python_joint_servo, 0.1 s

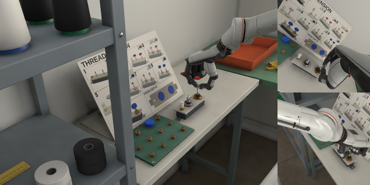R joints 19 -10 128 20 32 -50, 543 -90 78, 4 -1 -100, 100 4 4, 0, tips 25 51 154, 26 80 156, 9 64 90, -14 60 80, -31 59 72. Torso joints 304. Base. Camera -41 831 656, 62 -62 -48, -72 -69 -5
arm.servo_j([0.324, -0.176, 2.228, 0.343, 0.561, -0.870])
arm.gripper.move(0.000)
arm.move_thumb(0.025, 0.051, 0.154)
arm.move_index(0.026, 0.080, 0.156)
arm.move_middle(0.009, 0.064, 0.090)
arm.move_ring(-0.014, 0.060, 0.080)
arm.move_little(-0.031, 0.059, 0.072)
torso.move(0.304)
base.move(0.000, 0.000, 0.000)

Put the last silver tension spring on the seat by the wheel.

arm.servo_j([0.323, -0.171, 2.232, 0.353, 0.551, -0.876])
arm.move_thumb(0.026, 0.056, 0.152)
arm.move_index(0.027, 0.074, 0.153)
arm.move_little(-0.030, 0.058, 0.073)
